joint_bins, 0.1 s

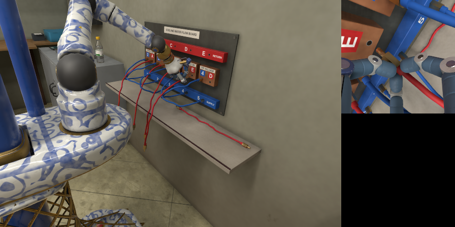R joints -72 54 -68 115 -76 -25 -60, 618 148 986, 68 -2 -74, -74 1 -68, 9, tips 0 -11 128, 13 5 133, -12 3 133. Torso joints 575. Base. Camera -85 -627 1314, 56 69 -46, 79 -61 4

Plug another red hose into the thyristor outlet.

128 128 128 128 128 128 128 0 128 128 128 128 128 128 128 128 128 128 128 128 128
